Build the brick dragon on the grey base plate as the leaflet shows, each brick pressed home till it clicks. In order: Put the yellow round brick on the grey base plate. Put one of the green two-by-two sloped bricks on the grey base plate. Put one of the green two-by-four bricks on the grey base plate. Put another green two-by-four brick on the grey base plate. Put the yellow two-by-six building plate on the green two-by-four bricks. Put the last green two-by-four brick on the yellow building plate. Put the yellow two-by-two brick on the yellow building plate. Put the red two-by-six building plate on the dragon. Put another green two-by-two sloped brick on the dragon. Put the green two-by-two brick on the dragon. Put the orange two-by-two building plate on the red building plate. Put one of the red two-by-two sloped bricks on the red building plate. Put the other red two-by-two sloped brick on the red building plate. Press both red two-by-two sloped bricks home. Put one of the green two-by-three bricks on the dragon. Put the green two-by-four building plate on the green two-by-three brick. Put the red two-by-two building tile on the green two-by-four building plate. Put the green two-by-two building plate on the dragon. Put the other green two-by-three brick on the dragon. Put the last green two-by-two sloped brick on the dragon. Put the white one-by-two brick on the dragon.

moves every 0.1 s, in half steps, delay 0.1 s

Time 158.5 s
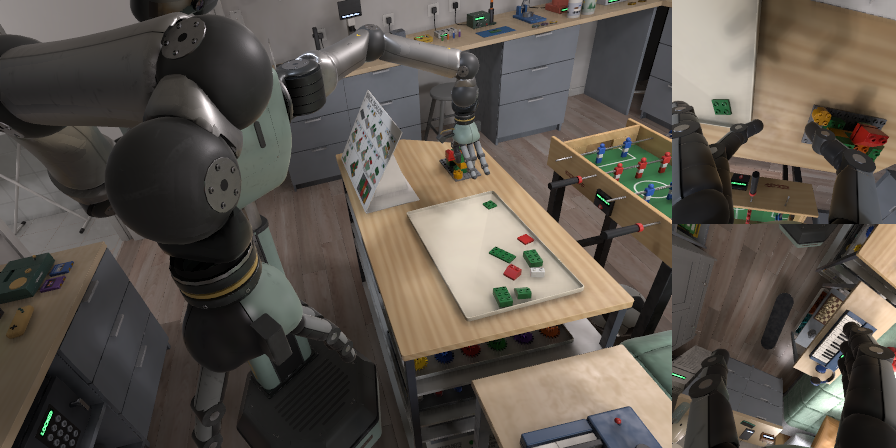C537 R472587308500600500573500569126t500425645i523574647m500574647r477574647e416522359 L577681548500600500470500595048t500534645i523400631m500468646r477402633e513580570

L505508373498488501500
L505508376500488500500
L505508373500488500500r500496496
L505506376500486500500
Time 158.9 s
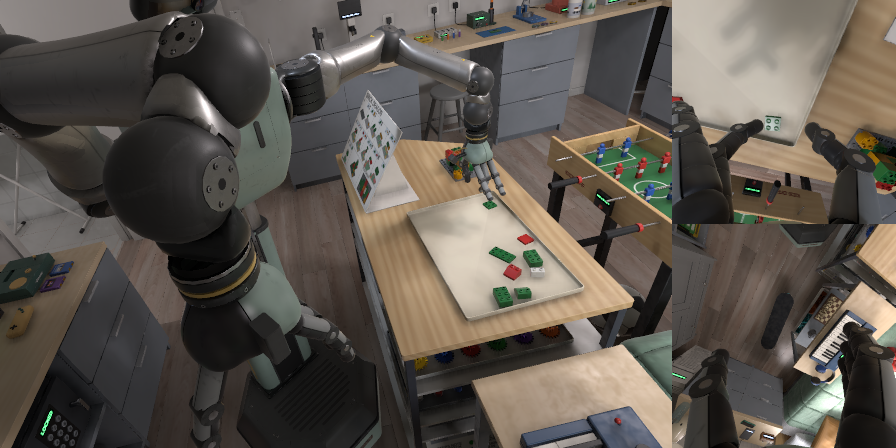C537 R472587308500600500573500569126t500425645i523574647m500574647r477574647e416521359 L579683517500600500460500592048t500534645i523400631m500468646r477403634e529581557

L505506376500486500500
L504506374500488500500e564500415
L504506374500488500500r500496497e559496406
L506506375499488498500e555498399
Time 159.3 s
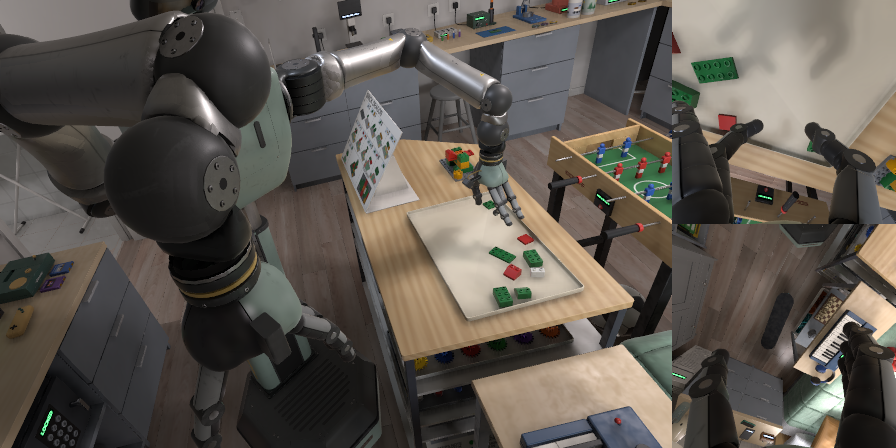C537 R472587308500600500573500569126t500425645i523574647m500574647r477574647e416521359 L581685492500600500452499588048t500534645i523400631m500468646r477403634e539581544

L506508375499488498500
L505506376500486500500r500496496
L504506378500486500500
L502512388500488500500r500496497
